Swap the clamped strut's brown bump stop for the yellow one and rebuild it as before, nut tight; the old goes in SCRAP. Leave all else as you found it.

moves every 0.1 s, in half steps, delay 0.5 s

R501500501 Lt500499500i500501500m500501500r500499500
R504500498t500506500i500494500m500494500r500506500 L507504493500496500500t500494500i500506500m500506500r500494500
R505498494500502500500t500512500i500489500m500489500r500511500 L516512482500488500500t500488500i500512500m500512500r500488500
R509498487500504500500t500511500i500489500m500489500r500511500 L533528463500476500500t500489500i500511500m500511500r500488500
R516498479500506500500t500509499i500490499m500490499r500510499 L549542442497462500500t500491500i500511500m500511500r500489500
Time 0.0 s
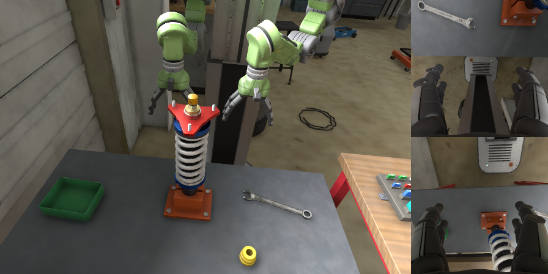C541 R484621421500600500600500491126t518426647i518574647m482574647r482426647e496585492 L544621416500600500400500509126t518574647i518426647m482426647r482574647e593582472

R518500473500506500500t500506500i500489500m500489500r500511500 L562552427497450500500t500494500i500511500m500511500r500489500
R520500472500506500500t500505500i500489500m500489500r500511500 L566556419499440499500t500495500i500511500m500511500r500489500
R517500478500506500500t500505500i500488500m500488500r500512500 L568558416499432499500t500495500i500511500m500511500r500489500
R513498485t500507500i500489500m500489500r500511500 L570558415499428499500t500493500i500511500m500511500r500489500
R507498493499502499500t500508500i500489500m500489500r500511500 L570558415499424499500t500492500i500511500m500511500r500489500
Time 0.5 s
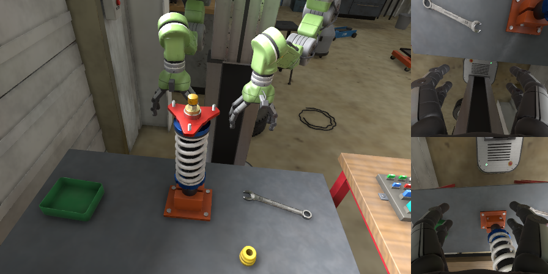C541 R485621419500600500599500489108t518438647i518562647m482562647r482438647e495585490 L549625411500600500400500497108t518562647i518438647m482438647r482561647e592584471

Rt500508500i500488500m500488500r500512500 L568558416499422499500t500492500i500511500m500511500r500488500
Rt500508500i500488500m500488500r500512500 L564556418496424499500t500491500i500512500m500512500r500488500
Rt500509500i500488500m500488500r500512500 L562552421497426500500t500491500i500512500m500512500r500488500
Rt500509500i500488500m500488500r500512500 L550542435497440500500t500491500i500512500m500512500r500488500
Rt500511500i500495500m500495500r500505500 L534530453499458499500t500490500i500506500m500506500r500494500
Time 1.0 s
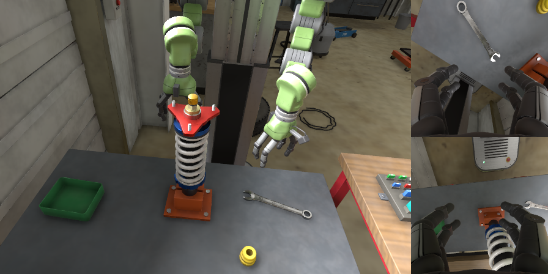C541 R489621413500600501599500484079t518449647i518544647m482544647r482456647e494586484 L568642387500600501422501438079t518551647i518456647m482456647r482544647e589595459

Rt500512500i500495500m500495500r500505500 L517516475499476499500t500488500i500506500m500506500r500495500
R500500503t500512500e500498500 L507504493t500488500e502512491
Rt500505499i500489498m500489498r500511498e500500497 L501500501t500495498i500511497m500511497r500489497e500510500
Rt500516495i500473490m500473490r500527490 Lt500483494i500526490m500526490r500473490
Rt500504499i500496499m500496499r500504499 Lt500495499i500505499m500505499r500495499
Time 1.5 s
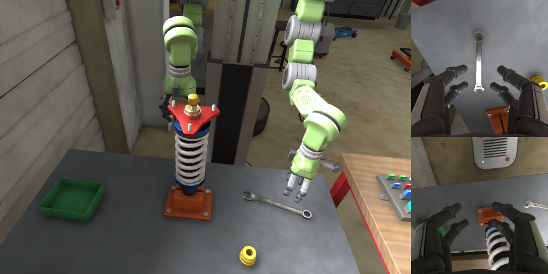C541 R490621412500600500599500484049t518463647i518528647m482528647r482472647e494586484 L582654369500600501467501405049t518537647i518472647m482472647r482527647e590599445

Rt500499501i500509502m500509502r500491502 Lt500501502i500491503m500491503r500509503
R500494500e500494500 L500494500r500516505e500496500
R499480501e500480500 L501480501e500484500
R500462503e500466497 L500462503e500472500
R502456504e500460497 L500456503e500466500
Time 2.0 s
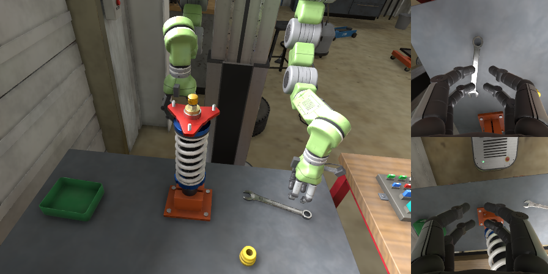C541 R490621413500600500599500484015t518480644i518510642m482510642r482490642e494586484 L583655367500600500472500404014t518519644i518490642m482490642r482510642e590600444

R500460503e500462497 L500460503e500466497
R500466503e499466499 L501464501e500466497
R500468500e500468497 L500468500e500466500
R501466501e500466500 L500466500e500466500
R501468501e500468500 L499468501e500466500
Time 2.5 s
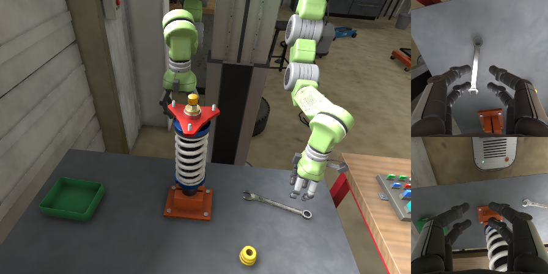C541 R489616412500600500599500484033t518475646i518524646m482524646r482476646e494582484 L582650367500600500472500404033t518525647i518476647m482476647r482524647e590597444

R500478503e500476503 L500478503e500468503
Re500490500
hold
hold
hold
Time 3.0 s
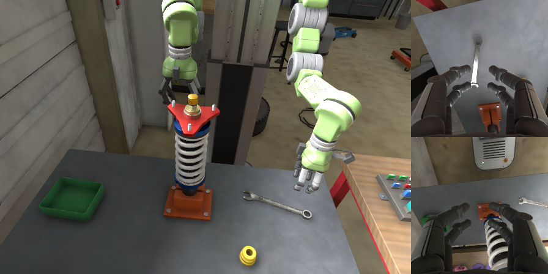C541 R490607412500600500599500484034t518475646i518525646m482525646r482475646e494573484 L583641367500600500471500404033t518525647i518476647m482476647r482524647e590589444

hold
B495498497
B483494490
B468489482
B459487477
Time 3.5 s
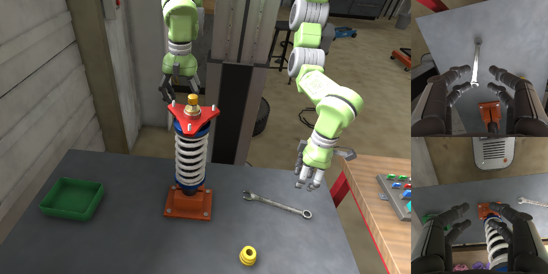C541 R490606412500600500599500484034t518475646i518525646m482525646r482475646e494570484 L583639367500600500471500404033t518525647i518476647m482476647r482524647e590585444

B459487477
B469490482
B485495492
hold
hold
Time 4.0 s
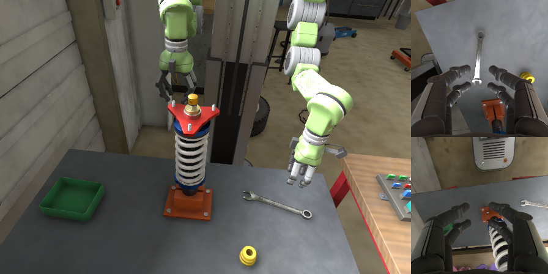C541 R484606425500600501598500480034t518475646i518525646m482525646r482475646e491570499 L575640376500600501467501405033t518525647i518476647m482476647r482524647e585585454

hold
hold
hold
hold
hold
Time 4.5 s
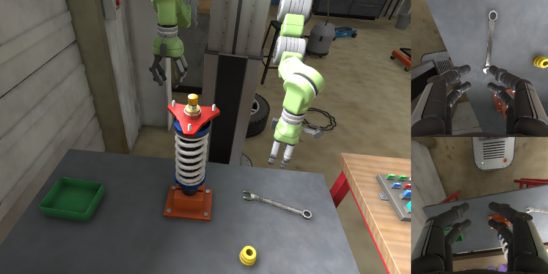C541 R479605438500600499597499477034t518475646i518525646m482525646r482475646e489570508 L569638386500600499464500407033t518525647i518476647m482476647r482524647e582585460

hold
hold
hold
R508488488493502502500
R516472479483502504500
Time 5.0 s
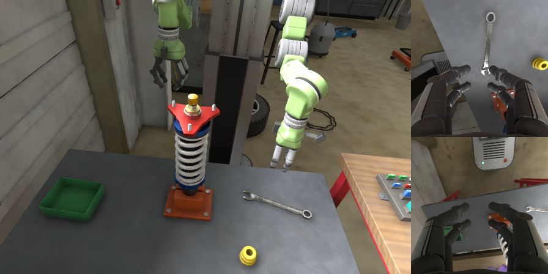C541 R479605438500600500597500477034t518475646i518525646m482525646r482475646e490570508 L569638386500600500464500407033t518525647i518476647m482476647r482524647e582585460

R526450462469504508500e497512492
R536436441462508509500e497508482 Le500500497
R542426422462510509500
R543422412468510509500
R540424407475510507500
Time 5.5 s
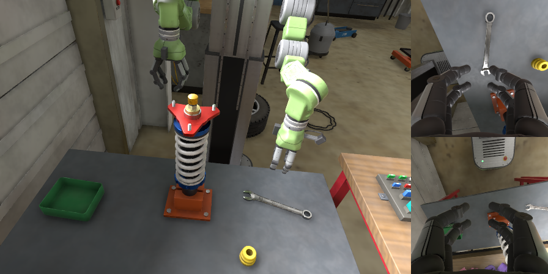C541 R481603433499600495597500476034t518475646i518525646m482525646r482475646e489571507 L569639384500600500464500407033t518525647i518476647m482476647r482524647e582585460

R535426403482512505500
R529430400492512503500
R526432398500510500500
R520440395510510495500
R515450396516508490500
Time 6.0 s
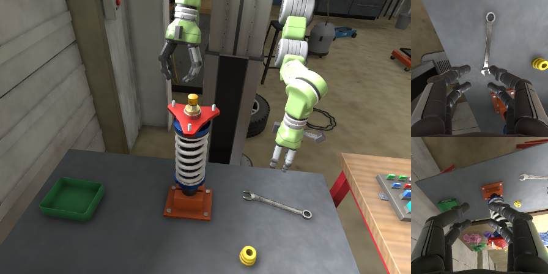C541 R490585412489594468595500468034t518475646i518525646m482525646r482475646e490571495 L569639384500600500464500407033t518525647i518476647m482476647r482524647e582585460

R507466405525506487500e503404385 Le500502497
R502480416530504484500e493400396 Le500504497
R498492429530504484500
R494500449527502484500
R494506471522500487500
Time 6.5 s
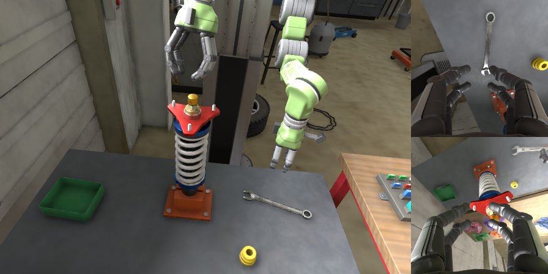C541 R497569385487595473591501459034t518475646i518525646m482525646r482475646e495553465 L569639384500600500464500407033t518525647i518476647m482476647r482524647e582585460

R496504489512500492500e491470468 Le500502497
R497502500
hold
L500498503
hold
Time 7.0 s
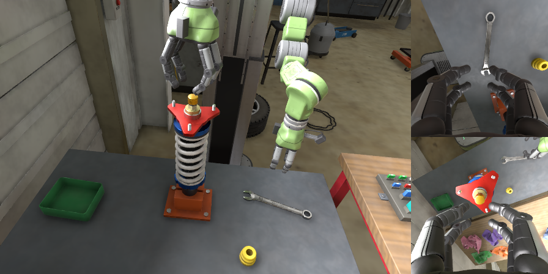C541 R497567369498600497590501456034t518475646i518525646m482525646r482475646e494535445 L569639384500600500464500407033t518525647i518476647m482476647r482524647e582585460

hold
R498500506
hold
hold
R499498504
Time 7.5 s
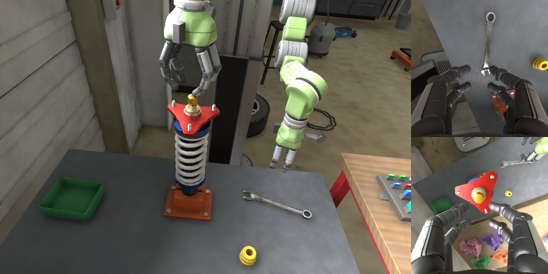C541 R497568369500600500590500456034t518475646i518525646m482525646r482475646e493531441 L569639385500600500464500407033t518525647i518476647m482476647r482524647e582586460

hold
hold
R500504503
R499512504
R500522506
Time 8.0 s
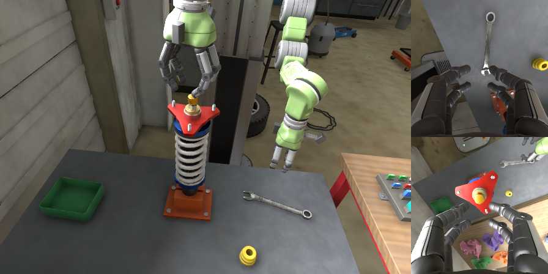C541 R497568369500600500590500456034t518475646i518525646m482525646r482475646e493531442 L569639384500600500464500407033t518525647i518476647m482476647r482524647e582586460

R502532507
R502536507501498499500
R500532506e499518504 Le500502497
R499522504e499510504
R500514503
R500506503
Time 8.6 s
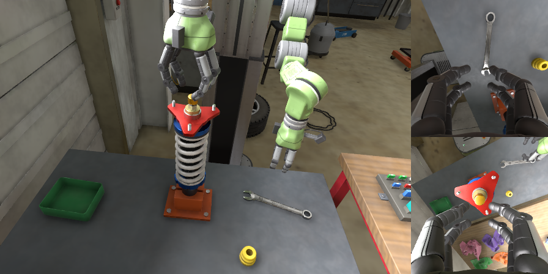C541 R497571369500600500590500456034t518475646i518525646m482525646r482475646e493533442 L569639384500600500464500407033t518525647i518476647m482476647r482524647e582586460

hold
hold
hold
hold
hold
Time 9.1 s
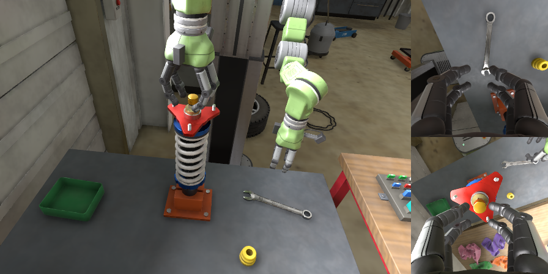C541 R497578370500600501590500457034t518475646i518525646m482525646r482475646e493538443 L569639384500600500464500407033t518525647i518476647m482476647r482524647e582586460

hold
R500496503
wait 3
R500500503497500500500t500503500i500497500m500497500r500503500
R500502503t500505500i500496500m500496500r500504500
Ri500496500m500496500r500504500
Rt500504500i500496500m500496500r500504500
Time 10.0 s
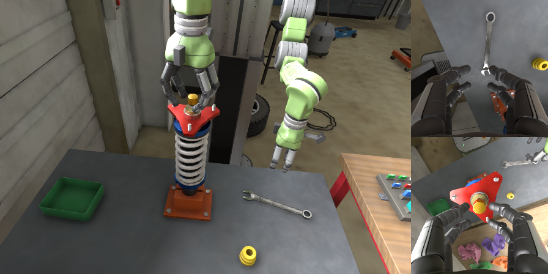C541 R498578370500600501590500457034t518475646i518525646m482525646r482475646e493538443 L569639384500600500464500407033t518525647i518476647m482476647r482524647e582586460

Rt500504500i500496500m500496500r500504500
Rt500504500i500496500m500496500r500504500
Rt500499500i500496500m500496500r500504500
Rt500499500i500501500m500496500r500504500
Rm500496500r500504500
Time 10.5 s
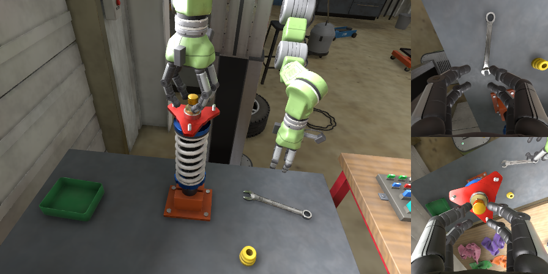C541 R498579370500600500590500457026t518480646i518521646m482521646r482479646e493539444 L569639384500600500464500407033t518525647i518476647m482476647r482524647e582586460

Ri500501500m500496500r500504500
Rm500496500r500504500
Rm500496500r500504500
Rm500495500r500505500
Rm500495500r500505500
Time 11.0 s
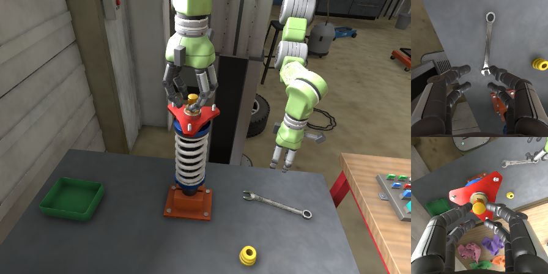C541 R498579370500600500590500457022t518481647i518519647m482515646r482485646e493539444 L569639384500600500464500407033t518525647i518476647m482476647r482524647e582586460

Rm500495500r500505500
Ri500499500m500498500r500502500
Rt500516494i500478491m500480489r500520489
Rt500502500i500498500m500497500r500503500
Rt500505498i500492497m500492496r500508496
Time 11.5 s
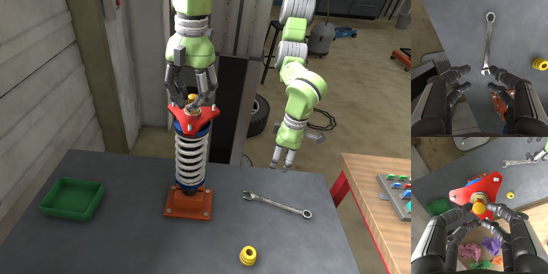C541 R498578370500600500590500457023t518481647i518519647m482509646r482491646e493539444 L569639384500600500464500407033t518525647i518476647m482476647r482524647e582586460

Rt500520491i500471486m500472483r500528483
Rt500534480i500454468m500456463r500544463
R500496503t500537476i500451462m500453456r500547456
R500492503i500451462
R500486503
R500480503
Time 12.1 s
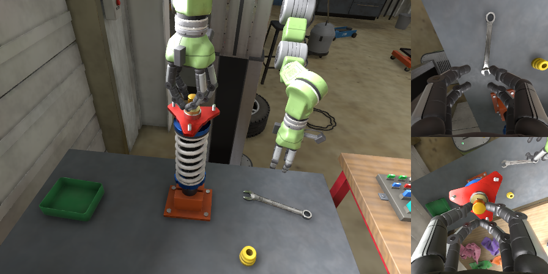C541 R498579370500600500590500457017t518483646i518516646m482505646r482495646e493539444 L569639384500600500464500407033t518525647i518476647m482476647r482524647e582586460

R500476503
R499486504
R500492503
R499494501
hold
R499496504500502500500
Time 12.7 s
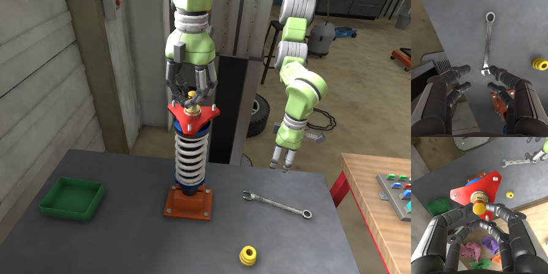C541 R498576369500600499590499457015t518485645i518516646m482504645r482496645e493538444 L569639384500600500464500407033t518525647i518476647m482476647r482524647e582586460

hold
hold
R502488507496498502500t500533480i500453466m500455461r500545461
R504478514492498503500t500528485i500459474m500461470r500539470
R512470537482496508500t500524488i500463478m500465475r500535475
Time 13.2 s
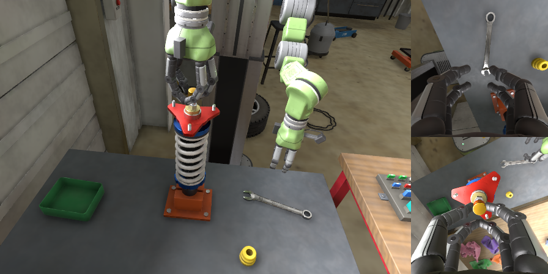C541 R498575369500600500590500457015t518485645i518516646m482504645r482496645e493536443 L569639384500600500464500407033t518525647i518476647m482476647r482524647e582586460

R522470562472494513500t500522490i500467482m500468479r500532479
R532488582467492516500t500520491i500469484m500470481r500530481
R537512591468494515500t500519492i500471486m500472483r500528483e518596601 Le500490497
R539538595472494513500t500518492i500473487m500473484r500527484e512608601 Le500488497
R541558595477494511500i500474487m500474484r500526484
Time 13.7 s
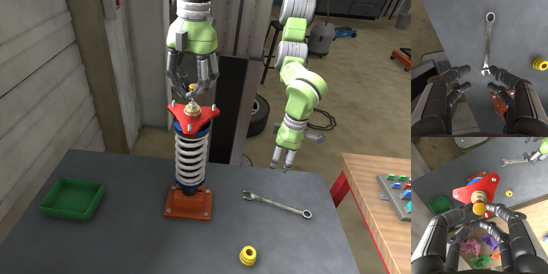C541 R498572371498600495590500457015t518485645i518516646m482505646r482496646e493536445 L569639384500600500464500407033t518525647i518476647m482476647r482524647e582586460

R543578591481496510500t500517493i500475488m500475485r500525485
R543592584483498507500
R543602572488498505500m500476486r500524486e479574591 Le500498500
R541608563492498503500t500517493i500476489
R539612550
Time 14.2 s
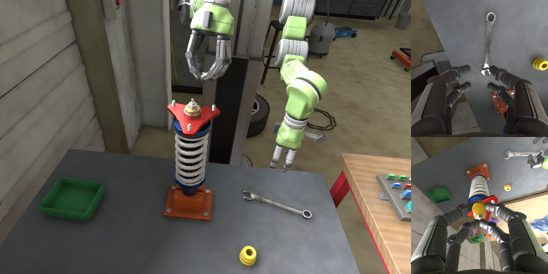C541 R507574391487594468593500463016t518484646i518516646m482505646r482495646e498555470 L569639385500600500464500407033t518525647i518476647m482476647r482524647e582585460

R535618536
R534622519504500498500
R532624507508500497500
R527622494512502495500
R523622483515502492500
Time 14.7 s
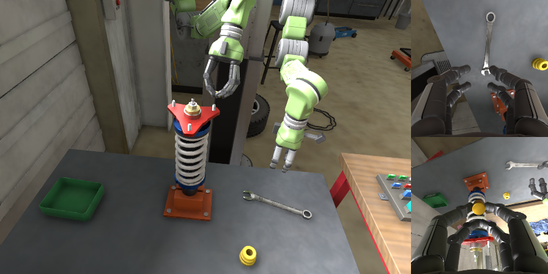C541 R519601410483588456594500465016t518483646i518516646m482505646r482495646e493580498 L569639385500600500464500407033t518525647i518476647m482476647r482524647e582584460

R520620472519504490500
R516618461523504489500
R513616452528504487500
R508614448533506484500
R505606451534508482500
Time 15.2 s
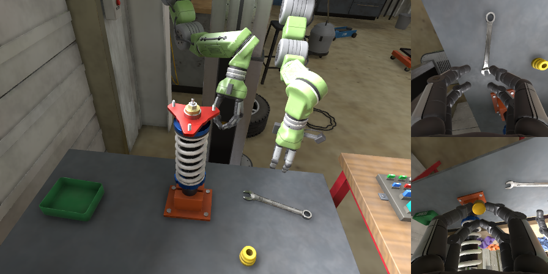C541 R526634411485592463593501464016t518483646i518516646m482505646r482495646e493589498 L569639384500600500464500407033t518525647i518476647m482476647r482524647e582584460

R500596460532506485500
R498580475523504489500
R496560489512502492500e511474443
R499538499
R499520501
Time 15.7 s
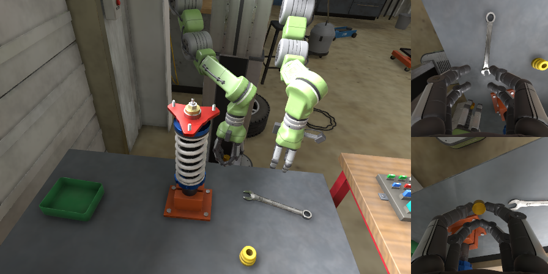C541 R530662402493599486591501459016t518483646i518516646m482505646r482495646e500590482 L569639384500600500464500407033t518525647i518476647m482476647r482524647e582584460

R499508501
hold
hold
hold
hold
